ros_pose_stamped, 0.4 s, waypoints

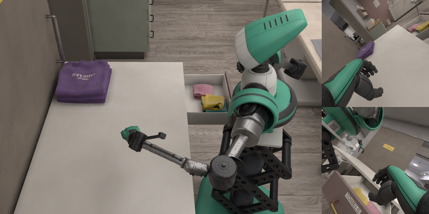R 97 -485 872, 47 55 -69, 46 52 72, 32, tips 16 23 124, 21 70 125, 4 70 125, -12 71 122, -28 72 109. L 504 313 976, 11 -19 -98, -49 84 -22, 47, tips 15 -16 124, 21 -77 125, 4 -78 125, -13 -78 122, -28 -80 109. Base. Camera 134 1310 2139, 19 -72 -67, -97 -26 1
right_pose: {position: {x: 0.0965, y: -0.4851, z: 0.8718}, orientation: {x: 0.323, y: 0.861, z: 0.370, w: 0.133}}
right_gripper: {position: 0.0323}
right_thumb: {thumb_x: 0.0156, thumb_y: 0.0229, thumb_z: 0.1245}
right_index: {index_x: 0.0212, index_y: 0.0703, index_z: 0.1253}
right_middle: {middle_x: 0.0044, middle_y: 0.0701, middle_z: 0.1251}
right_ring: {ring_x: -0.0122, ring_y: 0.0709, ring_z: 0.1216}
right_little: {little_x: -0.0277, little_y: 0.0719, little_z: 0.1090}
left_pose: {position: {x: 0.5045, y: 0.3129, z: 0.9756}, orientation: {x: -0.260, y: 0.959, z: -0.105, w: 0.029}}
left_gripper: {position: 0.0466}
left_thumb: {thumb_x: 0.0150, thumb_y: -0.0158, thumb_z: 0.1243}
left_index: {index_x: 0.0213, index_y: -0.0773, index_z: 0.1254}
left_middle: {middle_x: 0.0040, middle_y: -0.0776, middle_z: 0.1252}
left_ring: {ring_x: -0.0127, ring_y: -0.0775, ring_z: 0.1217}
left_little: {little_x: -0.0280, little_y: -0.0802, little_z: 0.1091}
base: {forward: 0.0000, left: 0.0000, turn_left: 0.000}

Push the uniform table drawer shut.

right_pose: {position: {x: 0.0717, y: -0.4727, z: 0.8324}, orientation: {x: 0.399, y: 0.812, z: 0.385, w: 0.183}}
right_gripper: {position: 0.0184}
right_thumb: {thumb_x: 0.0149, thumb_y: 0.0301, thumb_z: 0.1245}
right_index: {index_x: 0.0212, index_y: 0.0621, index_z: 0.1253}
right_middle: {middle_x: 0.0044, middle_y: 0.0619, middle_z: 0.1252}
right_ring: {ring_x: -0.0122, ring_y: 0.0627, ring_z: 0.1217}
right_little: {little_x: -0.0278, little_y: 0.0636, little_z: 0.1090}
left_pose: {position: {x: 0.5042, y: 0.3132, z: 0.9751}, orientation: {x: -0.267, y: 0.958, z: -0.103, w: 0.030}}
left_gripper: {position: 0.0468}
left_thumb: {thumb_x: 0.0149, thumb_y: -0.0160, thumb_z: 0.1243}
left_index: {index_x: 0.0213, index_y: -0.0780, index_z: 0.1252}
left_middle: {middle_x: 0.0037, middle_y: -0.0777, middle_z: 0.1251}
left_ring: {ring_x: -0.0126, ring_y: -0.0776, ring_z: 0.1214}
left_little: {little_x: -0.0277, little_y: -0.0808, little_z: 0.1099}
base: {forward: -0.0001, left: 0.0004, turn_left: 0.001}
